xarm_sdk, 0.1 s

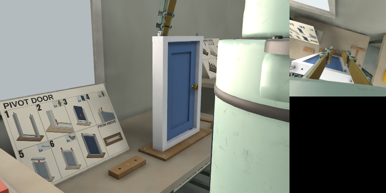R 678 -529 486, 24 3 -97, 13 -99 0, 39. Base. Camera -28 397 455, 64 -73 -23, -75 -66 -1
arm.set_servo_cartesian([678.4, -529.3, 485.5, 179.8, -13.7, 7.7])
arm.set_gripper_position(186)
base.move(0.0, 0.0, 0.0)

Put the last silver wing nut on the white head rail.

arm.set_servo_cartesian([648.6, -555.9, 522.1, 179.7, -14.1, 0.0])
arm.set_gripper_position(140)
base.move(0.0, -0.1, 0.0)
